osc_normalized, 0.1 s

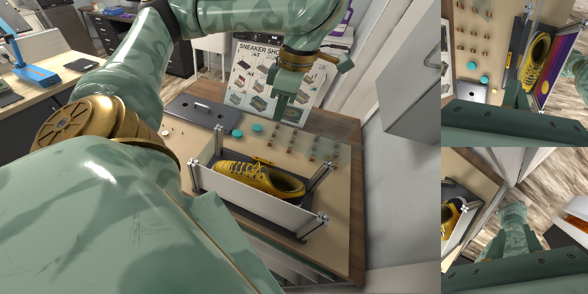R 262 -122 1187, 0 0 -100, -17 -99 0, 38. L 398 269 1144, 0 0 -100, -86 -51 0, 3. Base. Head 57 49. Camera 95 65 1411, 35 55 -76, 84 -54 0

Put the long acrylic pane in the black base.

[0.000, 0.000, 0.000, 0.000, 0.000, 0.000, 0.31, 0.005, 0.003, -0.014, 0.000, 0.000, 0.000, 1.00, 0.000, 0.000, 0.000, 0.000, 0.000]
